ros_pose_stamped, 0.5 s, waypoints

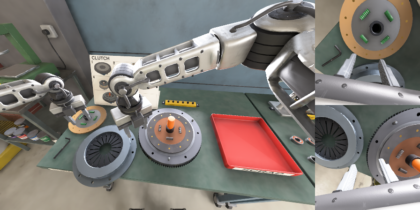R 331 77 156, 0 1 -100, 55 -83 -1, 53. L 434 375 79, -1 -1 -100, 49 -87 1, 54. Base. Head 0 45. Camera 121 0 494, 71 0 -71, 0 -100 0
right_pose: {position: {x: 0.3309, y: 0.0767, z: 0.1555}, orientation: {x: -0.958, y: -0.288, z: -0.004, w: 0.004}}
right_gripper: {position: 0.0535}
left_pose: {position: {x: 0.4342, y: 0.3746, z: 0.0788}, orientation: {x: 0.967, y: 0.256, z: -0.005, w: 0.004}}
left_gripper: {position: 0.0541}
base: {forward: 0.0000, left: 0.0000, turn_left: 0.000}
head: {pan: 0.001, tilt: 0.786}

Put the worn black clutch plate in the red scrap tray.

right_pose: {position: {x: 0.3551, y: -0.0339, z: 0.2039}, orientation: {x: -0.958, y: -0.288, z: -0.001, w: 0.000}}
left_pose: {position: {x: 0.4883, y: 0.3966, z: 0.0741}, orientation: {x: 0.967, y: 0.256, z: -0.003, w: 0.001}}
base: {forward: 0.0000, left: 0.0000, turn_left: 0.001}
